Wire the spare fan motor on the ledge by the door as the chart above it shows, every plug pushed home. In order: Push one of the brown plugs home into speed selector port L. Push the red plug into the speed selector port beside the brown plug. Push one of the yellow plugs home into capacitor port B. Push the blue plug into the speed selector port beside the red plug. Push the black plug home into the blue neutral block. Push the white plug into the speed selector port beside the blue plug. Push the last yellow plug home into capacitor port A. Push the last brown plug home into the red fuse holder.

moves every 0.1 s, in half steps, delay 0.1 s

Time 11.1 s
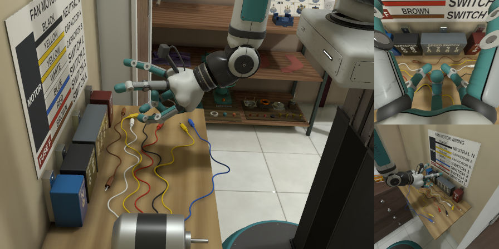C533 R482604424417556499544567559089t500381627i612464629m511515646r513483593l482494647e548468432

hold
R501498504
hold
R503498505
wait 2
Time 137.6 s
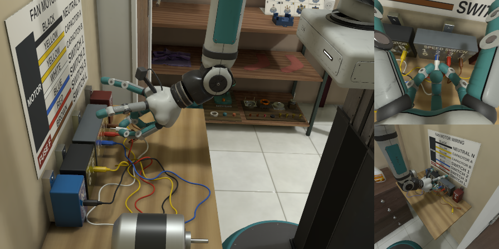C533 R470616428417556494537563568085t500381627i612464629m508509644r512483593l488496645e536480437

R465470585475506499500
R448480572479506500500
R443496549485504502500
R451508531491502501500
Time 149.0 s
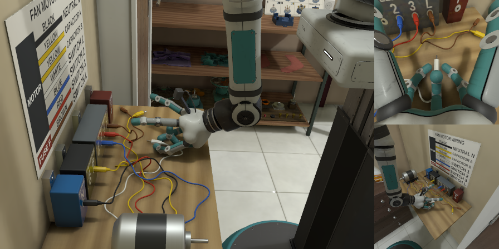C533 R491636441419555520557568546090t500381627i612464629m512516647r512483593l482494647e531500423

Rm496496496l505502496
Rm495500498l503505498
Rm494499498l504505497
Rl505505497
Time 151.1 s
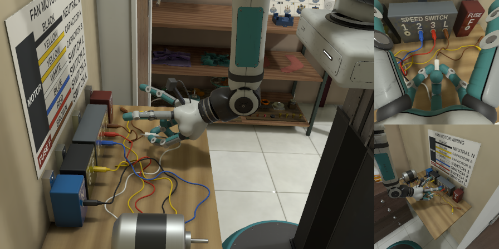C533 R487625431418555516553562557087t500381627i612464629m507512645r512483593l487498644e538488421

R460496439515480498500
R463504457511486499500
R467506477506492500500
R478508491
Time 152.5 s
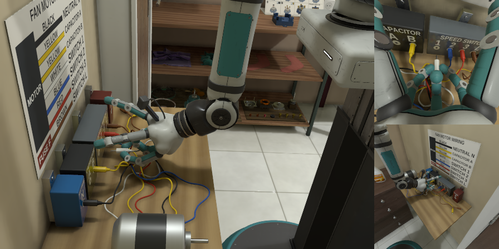C533 R473626415416553509542554573087t500381627i612464629m507512645r512483593l487498644e538492418

R487498502
R487500502
R489502503
R491502503
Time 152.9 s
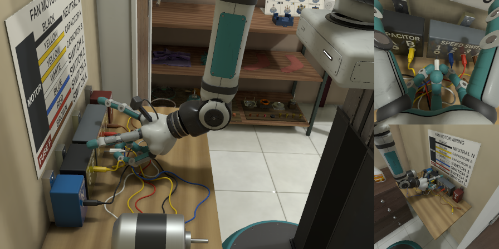C533 R469626415415553508541555573087t500381627i612464629m507512645r512483593l487498644e537493420

R493502502
R493502502
R493502502
R493500502
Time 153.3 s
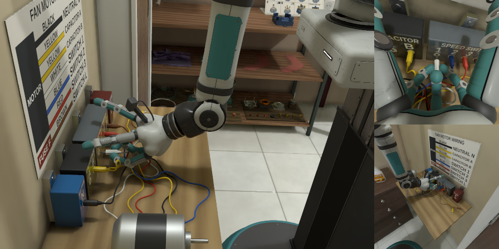C533 R466627415415553508541555573087t500381627i612464629m507512645r512483593l487498644e536494420

hold
hold
hold
hold
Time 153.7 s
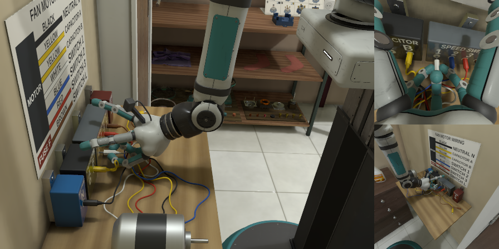C533 R465627415415553508541555573087t500381627i612464629m507512645r512483593l487498644e535494421

hold
R497496501
R494496500
R493496502
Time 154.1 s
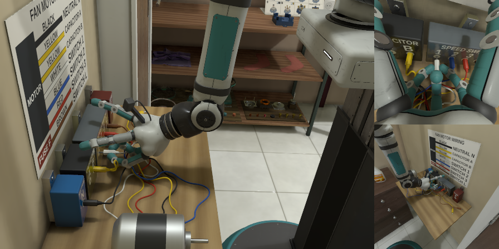C533 R465627415415553508541555573087t500381627i612464629m507513645r512483593l487498644e535494421

R493496502
R494498500
R496498501
hold
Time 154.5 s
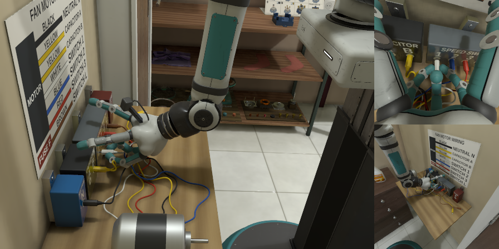C533 R464627415416553508541555573087t500381627i612464629m506513645r512483593l487499644e535494421

hold
hold
Rm503505500l494498500
hold
Rm503505500
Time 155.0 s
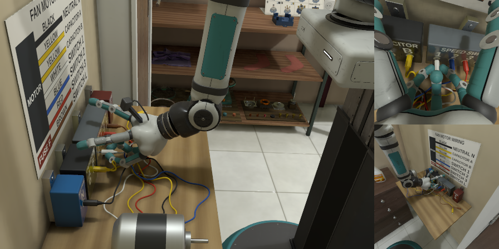C533 R463627415416553508541555573087t500381627i612464629m507514645r512483593l487499644e535494421

Rm503503500l494498500
Rm501499501l497498501
Rm501498501l499498502
Rm500497501l501498502
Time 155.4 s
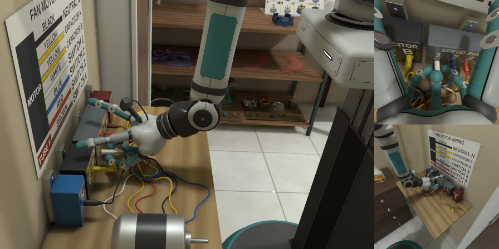C533 R463627415415553508541555573091t500381627i612464629m510518645r512483593l481497644e535494421

Rl502499502
hold
Rl501499501
Rm501499501
hold
R504498501
R513502504500502500500
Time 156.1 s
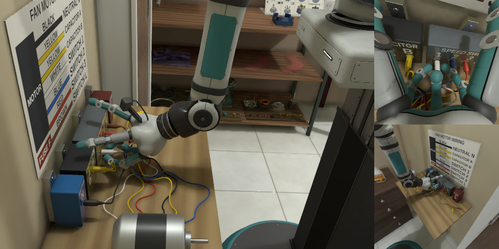C533 R463627415415553508541555573090t500381627i612464629m511515646r512483593l483494646e535494421

R524504505501502498500
R527504506
R524502505501502498500
R513500504
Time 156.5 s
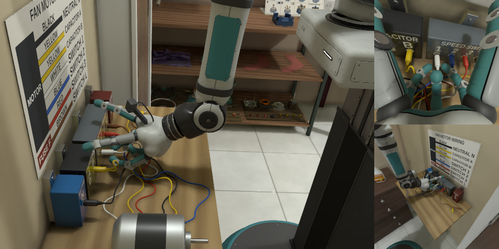C533 R466628416416553509542554573089t500381627i612464629m511515647r512483593l483494646e536494420

hold
hold
Rm496495500l506502500
hold
hold
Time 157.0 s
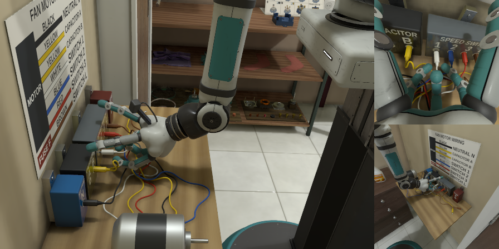C533 R469628416416554510543554572089t500381627i612464629m511514647r512483593l483494647e536494419

Rm496495499l506502499
Rm496494498l506502499
Rl506502499
Rm497496498
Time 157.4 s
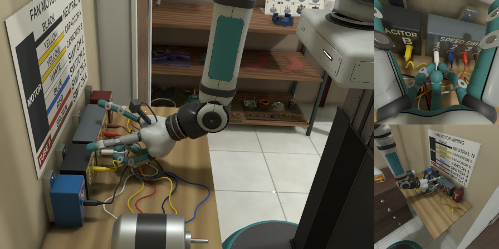C533 R469628416416554510543554572084t500381627i612464629m506508647r512483593l490497646e536494419

Rm495494496l507503497
R501498503m493493495l509504495
Rm492493495l510504494
Rm491493494l511505493
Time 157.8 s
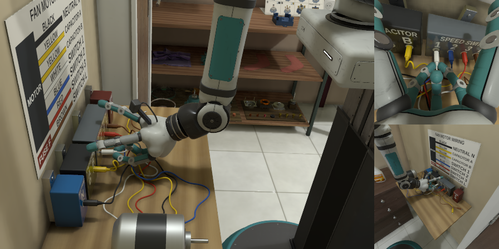C533 R469628416416554510543554573084t500381627i612464629m506507647r512483593l492497647e536494419

Rm490492493
Rm489492493l511506493
R496498501
R492496500
R488496498
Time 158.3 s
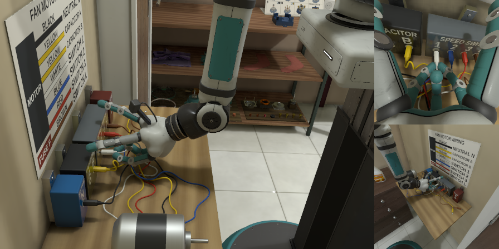C533 R468629416417554510543554573083t500381627i612464629m505507647r512483593l492498647e536494419

R485496500
R483496501
R481494500m499493496l506498497
R479494500m500490495l508496496
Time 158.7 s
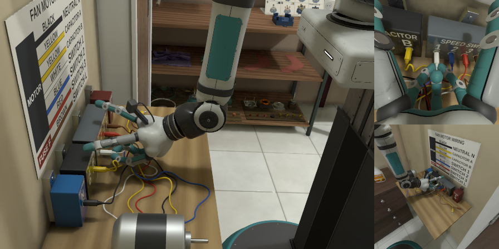C533 R467628416417555510544553573084t500381627i612464629m504509647r512483593l490500647e536494420

R481496500m500488494l510495495
Rm499486493l513496493
R485494500m499486493l514496493
Rm499487494l513496494
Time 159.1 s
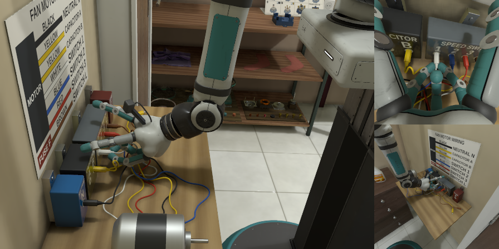C533 R466629416417555510544553573083t500381627i612464629m505507646r512483593l491497646e536494420

hold
hold
Rm503505501l494498501
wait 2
Rm507502500l495496500
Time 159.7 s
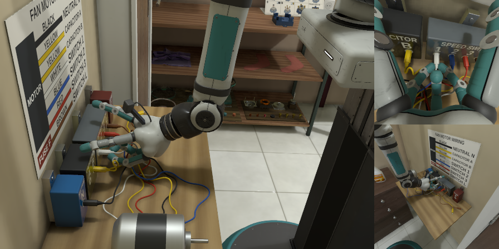C533 R465628416417555510544553573085t500381627i612464629m506510646r512483593l488496647e535494420

Rm507502500l495497500
Rm505504500l497499499
Rm501503500l498501500
Rm498502500
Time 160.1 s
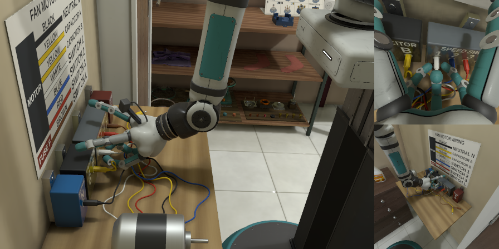C533 R463628416417554510543554572090t500381627i612464629m513513647r512483593l483493647e535495421

R501498503
Rm498500500
hold
Rm498500500
R504496501
R508488500m500501500
R511480504499502497500
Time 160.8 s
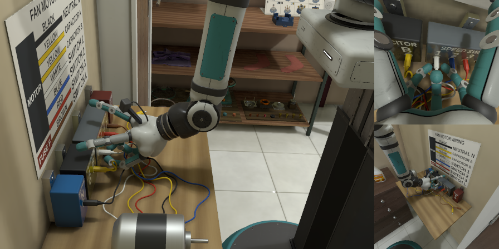C533 R464628416417554510543554573089t500381627i612464629m510515647r512483593l483494646e535494421

R512474514499514497500m501500500
R513470527497526497500
R511474533495532496500
R509480538495536496500
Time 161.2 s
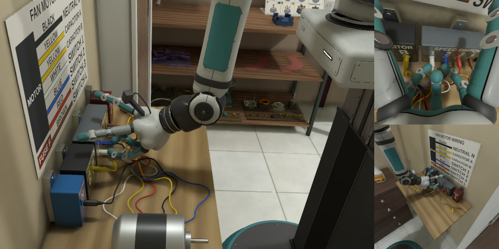C533 R466623418419556517551554567090t500381627i612464629m511515647r512483593l482494647e538489421

R506484540495536496500
R506486540495536496500
R506490542495536496500
R506492542494536498500
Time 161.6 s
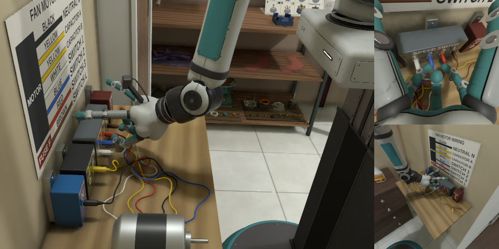C533 R468620427428559535568555548090t500381627i612464629m511515647r512483593l482494647e540485421

R506494542494536498500
R505494544494536498500
R503494543494536498500
R506496542494536498500
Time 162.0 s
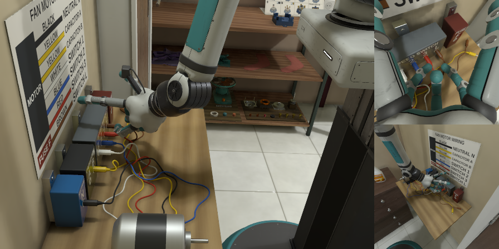C533 R469619437441562551580555525090t500381627i612464629m511515647r512483593l482494647e539485423

R506498542496536501500
R506498542496536501500
R506500542494534500500
R505502544494534500500
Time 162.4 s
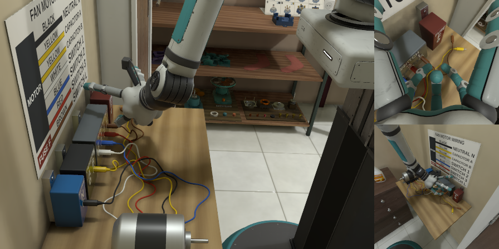C533 R470619445454565561583555503090t500381627i612464629m511515647r512483593l482494647e537486426

R507504546494536500500
R505504544493536502500
R505506544495536503500
R505510544495536503500
